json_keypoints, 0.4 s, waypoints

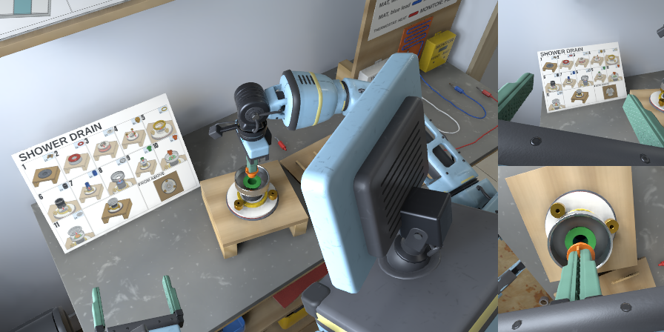R 562 -45 1056, 0 0 -100, 92 -39 0, 2. L 414 373 1180, 93 -36 -7, -36 -88 -29, 110. Base. Camera 18 448 1910, 49 -43 -76, -67 -74 -1
{"right": {"points": [561.7, -44.9, 1175.9, 551.7, -40.3, 1055.9, 571.7, -48.8, 1055.9]}, "left": {"points": [302.2, 416.2, 1188.6, 390.3, 315.6, 1161.2, 437.5, 430.5, 1199.2]}, "base": [0.0, 0.0, 0.000]}

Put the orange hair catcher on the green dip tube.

{"right": {"points": [561.0, -45.1, 1152.1, 551.5, -40.7, 1032.1, 570.1, -48.7, 1032.1]}, "left": {"points": [302.3, 416.1, 1188.5, 390.3, 315.4, 1161.1, 437.6, 430.4, 1199.1]}, "base": [0.0, -0.1, 0.000]}
